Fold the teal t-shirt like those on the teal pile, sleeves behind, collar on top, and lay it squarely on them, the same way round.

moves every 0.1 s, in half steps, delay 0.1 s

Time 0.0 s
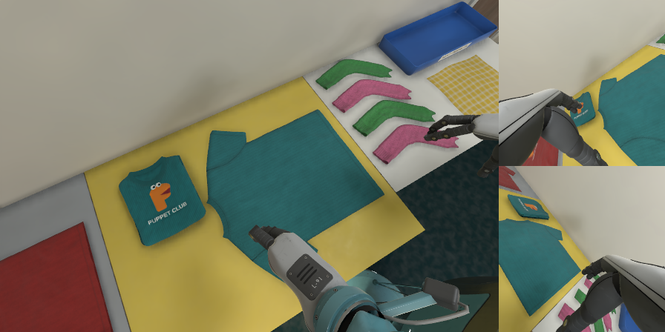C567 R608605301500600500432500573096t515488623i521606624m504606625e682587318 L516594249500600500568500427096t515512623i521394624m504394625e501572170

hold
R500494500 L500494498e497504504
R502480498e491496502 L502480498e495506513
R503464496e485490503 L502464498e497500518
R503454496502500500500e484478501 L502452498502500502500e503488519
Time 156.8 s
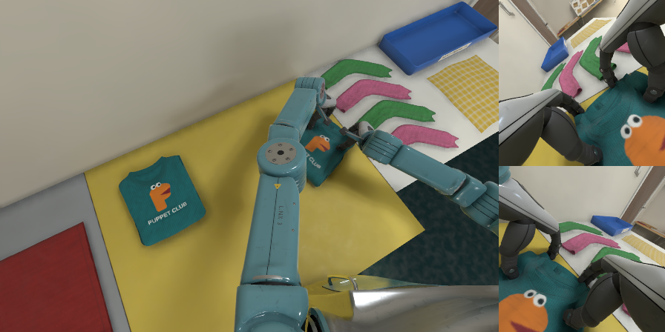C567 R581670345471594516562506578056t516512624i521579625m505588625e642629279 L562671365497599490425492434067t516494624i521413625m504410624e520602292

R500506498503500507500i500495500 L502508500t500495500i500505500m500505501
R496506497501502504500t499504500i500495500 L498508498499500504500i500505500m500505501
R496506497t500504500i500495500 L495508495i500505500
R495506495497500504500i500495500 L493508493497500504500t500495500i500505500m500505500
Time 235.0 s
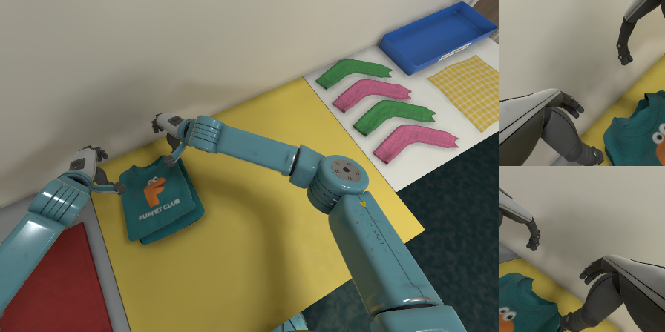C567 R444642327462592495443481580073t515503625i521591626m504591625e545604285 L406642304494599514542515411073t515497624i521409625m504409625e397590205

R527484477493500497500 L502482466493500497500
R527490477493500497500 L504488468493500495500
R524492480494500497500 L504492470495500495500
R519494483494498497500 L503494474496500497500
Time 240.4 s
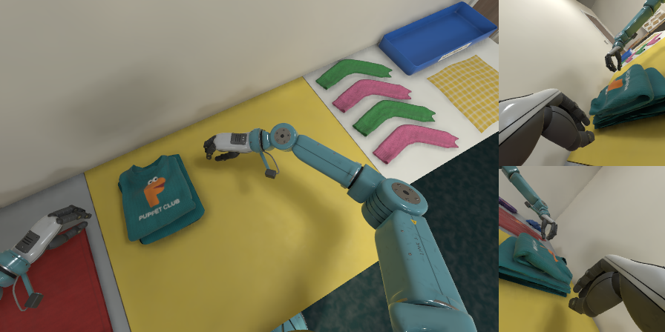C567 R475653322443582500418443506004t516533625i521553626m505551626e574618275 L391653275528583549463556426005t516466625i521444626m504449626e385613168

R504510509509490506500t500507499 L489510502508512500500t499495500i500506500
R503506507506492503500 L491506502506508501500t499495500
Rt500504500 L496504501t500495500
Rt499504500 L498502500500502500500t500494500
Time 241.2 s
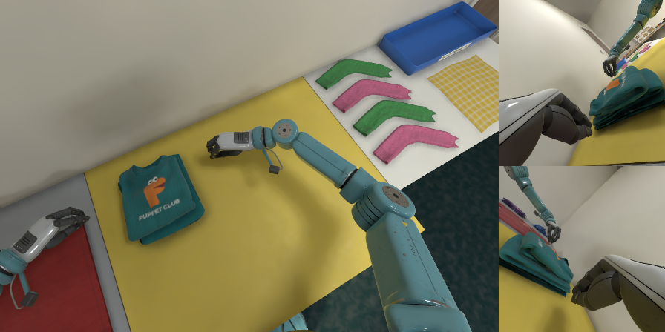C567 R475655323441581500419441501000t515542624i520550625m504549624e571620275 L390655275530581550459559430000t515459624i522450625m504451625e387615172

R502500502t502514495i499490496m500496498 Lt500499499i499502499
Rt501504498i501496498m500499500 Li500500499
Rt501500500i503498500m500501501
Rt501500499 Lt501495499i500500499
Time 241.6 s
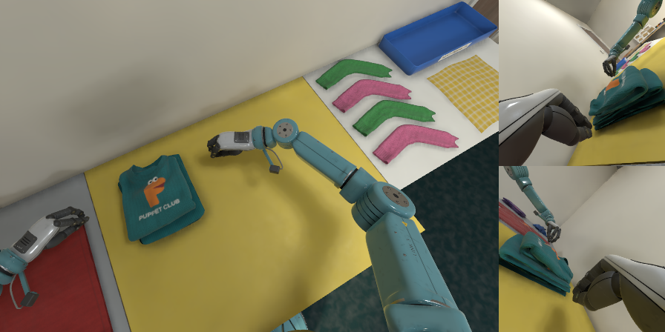C567 R476655324441581501419441501000t515541624i521551626m504549625e571620275 L390655275530581550459559430000t514461624i521452625m504451624e387615172

hold
Lt501496499
R498498498i500498499 L504498501500500502500t501502499i501491502m500494501
R497496495498502498500 L506496501498502502500t500517501i502478503m499479503
R496494491 L508492500497504504500t500528500i501469502m500469501
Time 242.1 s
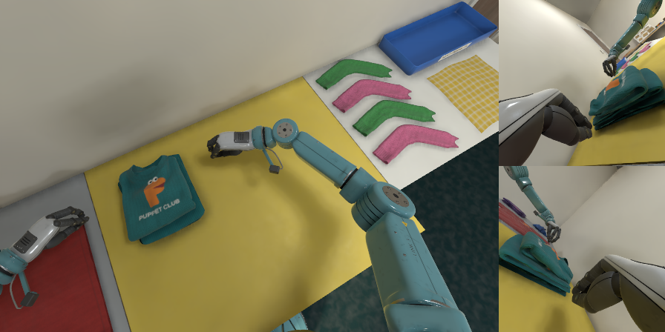C567 R475654323441581500419441501000t515540623i521550625m504549625e572619275 L390654275530581550458558430000t514462624i521449626m504447625e387615172

R496492489498504498500 L512490500497504504500t500527500i499472499m500477500
R494490489497504495500 L514490501495504503500i499481498m500484499
R492488486497504493500 L516490499493504503500i499491498
R490486486497504493500 L516488499493506505500t501501500i500497499
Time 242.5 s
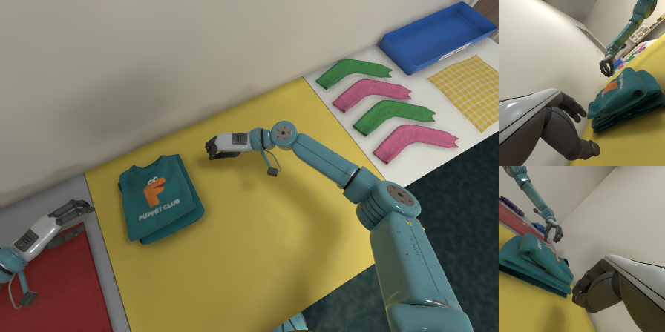C567 R474652321445583501417445505000t515540623i521550625m504549625e574617276 L393652275529584546454555430060t514491625i521416626m504417626e386612171

R493488484497506493500 L518486499493508505500
R491488482495506493500 L520486500493508505500
R489486482495506493500t501503500 L522486500493508507500
R488486479495506493500i499497499 L524486500493508507500
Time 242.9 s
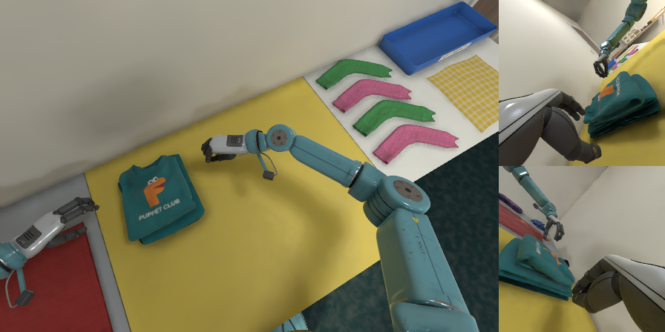C567 R473650318448586500415449509000t515540623i521550625m504549625e576613278 L397650275528587541449550430060t515491625i521415625m504416626e384609172

R488486477495506493500 L524486500493508507500
R488488477495506493500 L526488501491508506500
R486488477496508491500i500497499e503462517 L528490501490508508500
R486488475496508491500e501460516 L528488501490510508500
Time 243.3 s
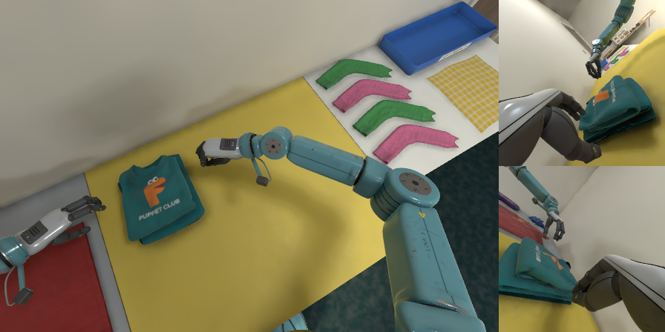C567 R470647313453588500413454515000t515540624i521551626m504549625e577607280 L402647275526591534443542430060t515491625i521415625m504416626e384605175

R486488475493508493500e497468514 L529490499490510508500
R486492475494508491500 L531492500490510508500e499476518
R485494473494508491500 L531494500488510508500e500476520
R483496472494508491500 L530492502488510508500e502480523
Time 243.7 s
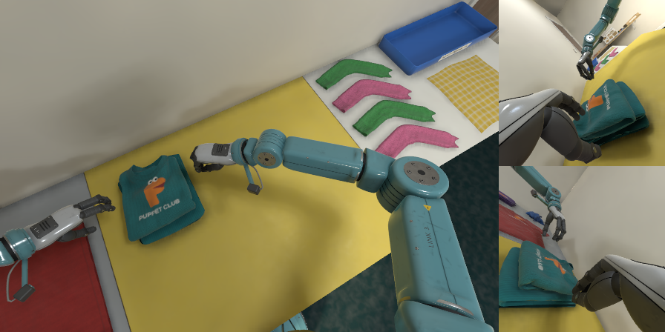C567 R467645307460592499411461523000t515541624i521551626m504549625e576601283 L409645275521595524434532432060t515491625i521415625m504416626e383600178

R485498473494508491500 L532496502490510508500e504484523
R483500472492508490500 L534498502490510508500
R481498470491510492500 L536500501492510509500
R482502468491510492500 L541502500492510509500
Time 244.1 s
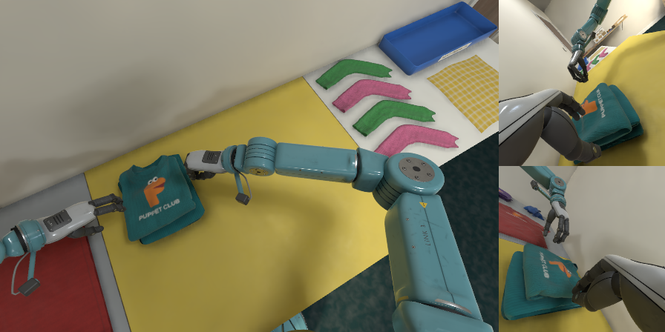C567 R464645301466594497410469530000t515541624i521551626m504549625e573602284 L416645275517597516428523435060t515491625i521415625m504416626e384597183

R480502468493510493500i500498499 L541502500492510511500
R480502468493508493500 L542502502492510511500
R480502468493508493500 L540504501492510509500
R483504472491508492500 L540504501492510509500
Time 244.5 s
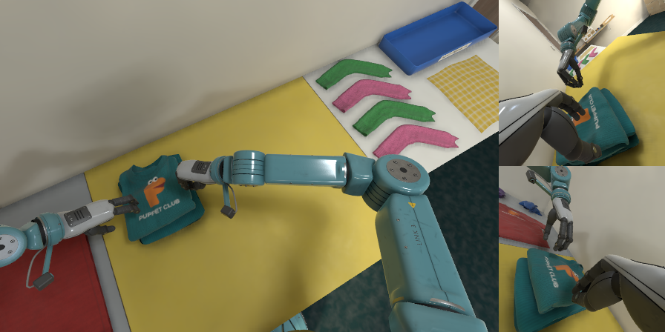C567 R460646295471595494411475537000t515541624i521551625m504549625e568605284 L424646275511599510422515439060t515491625i521415625m504416626e386595188

R485506473491508492500 L536506501494510509500
R486506477493508493500 L531508500494510509500
R487506481495508493500i499497499 L524508500494508509500
R492508486495508495500 L518508501492508509500
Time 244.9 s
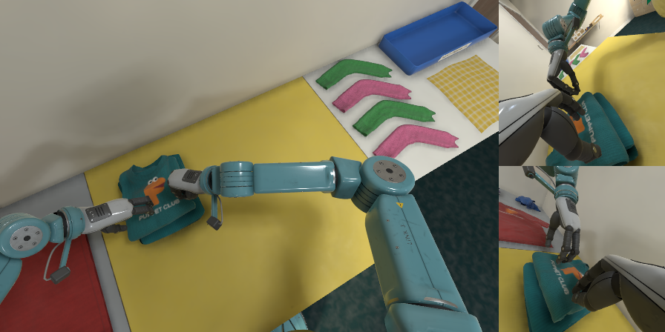C567 R457647289475596491412482544000t515541624i521551625m504549625e563606284 L430647274505600504417507444060t515491625i521415625m504416626e389594193

R496510491495506495500 L514508501493508507500
R497514493494504497500 L508510500497506506500
R497518495 L504516499e503496507
R498524498 L500524498e502504502
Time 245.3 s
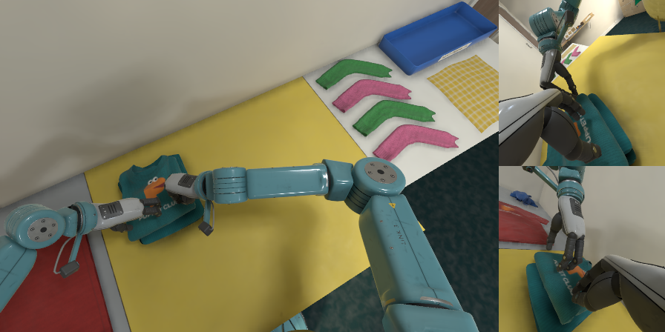C567 R456649287478597488413486548000t515541624i521551625m504549625e561608283 L433649274500600501415501448060t515491625i521415625m504416626e391593196

R500528498i500497499 L500528500
R500530498 L500530500498500500500
R500528498t501506498i500492497m500497499 L500528500
R500524500t503521491i498482492m501492496 L502526498
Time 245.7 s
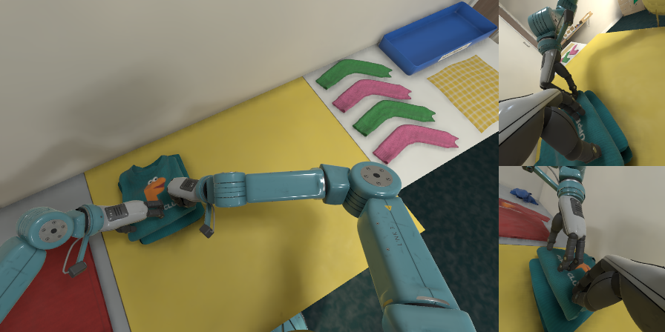C567 R456655287478597488413486548000t515541624i521551625m504549625e561611282 L433655274500600500415500448060t515491625i521415625m504416626e392596197

R500520500t505534481i496474486m501488493 L500520498
Rt506537478i496473485m501488493 L500512500
R500504500
L500502500
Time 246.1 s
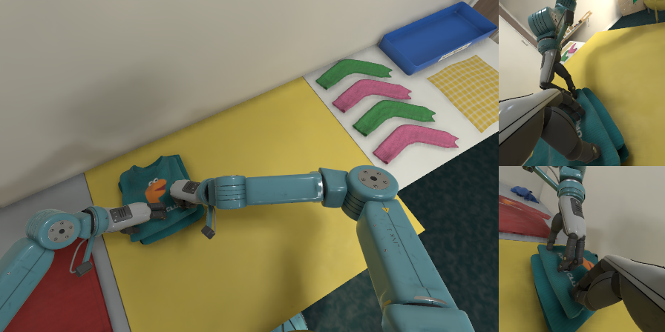C567 R456658287478597488413486548000t513546622i522547625m504547624e561612281 L433659274500600500415500448060t515490625i521415625m504416626e393598197

Ri496474484
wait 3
Lm501499499
hold
R500502500 L500502500
R500504500 L500504500
R500504500 L500506500m499500501
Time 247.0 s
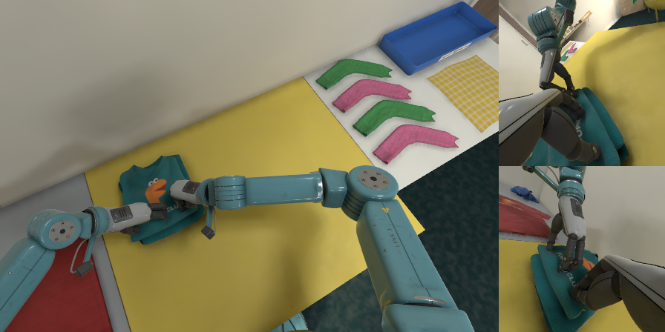C567 R456659287478597488413486548000t513546622i521546624m504547624e561612281 L433659274500600500415500448060t515490625i521415625m505415625e393598197

R500504500 L500506500
R500506500
R500506500 L500504500t499501500
hold
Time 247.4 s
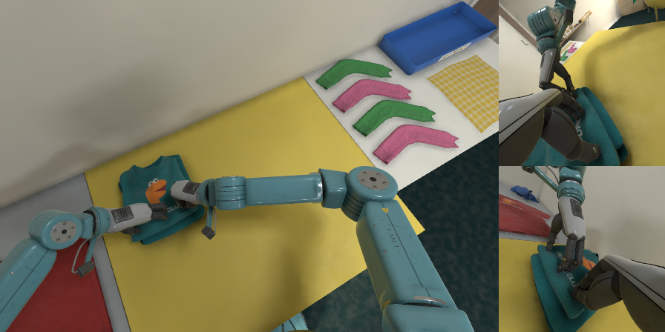C567 R456660287478597488413486548000t513546622i521546624m504547624e561613281 L433660274500600500415500448060t515490625i521415625m504415626e393599197

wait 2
Lt500501499m500501500
R500502500 L500504502
R500506500 L500506502
R500508502e497496504 L500506500t500501500
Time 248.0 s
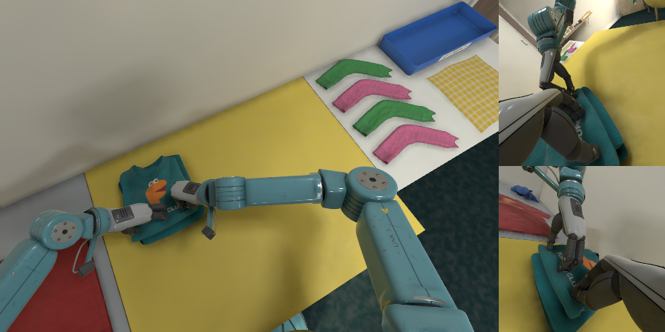C567 R456660287478597488413486548000t513546622i521546624m504547624e561613281 L433660274500600500415500448060t515491624i521415625m504416625e393599197

R500506500 L500506500
Lm501500500
Lm501499500
hold
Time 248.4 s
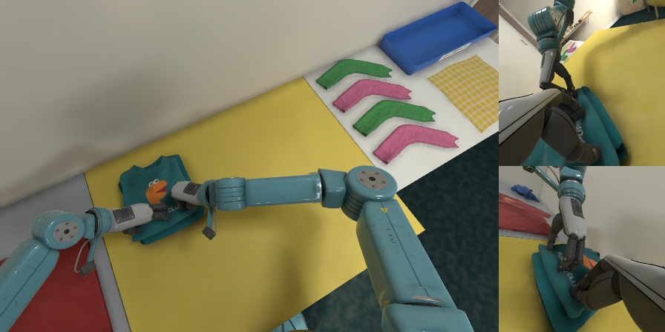C567 R456661287478597488413486548000t513546622i521546624m504547624e561612281 L433661274500600500415500448060t515491624i521415625m505416625e393599197

Li499500500
Lt500500501
hold
Lm499500500
Li501500500
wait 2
R500502502 L498504500t500499500i500502500m500501500
R500504502 L498506500t500494500i500505500m500503500
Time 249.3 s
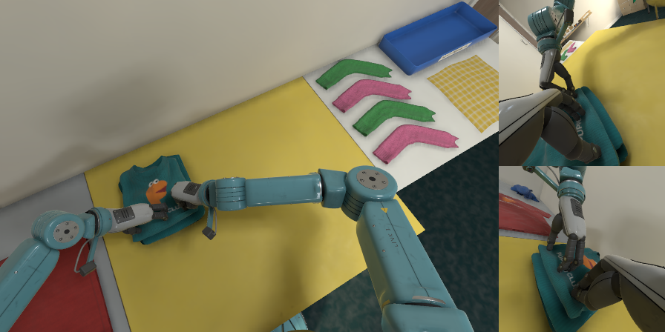C567 R456661287478597488413486548000t513546622i521546624m504547624e561612281 L433662274500600500415500448059t515490625i521417625m504416625e393600197

R498506500 L500506500t500491499i500506499m500504499
R500506498 L500506500t500494500i500505500
R500504500 Lt500496499i500504500m500504500
Lm500504500
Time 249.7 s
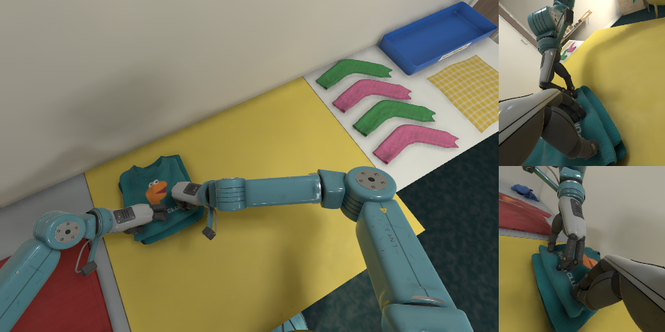C567 R456662287478597488413486548000t513546622i521546624m504547624e561613281 L433662274500600500415500448048t515484625i521422625m504419625e393600197

Lt500499500
Lm500503500
Li500501500
hold
Lm500502500
Li500501500
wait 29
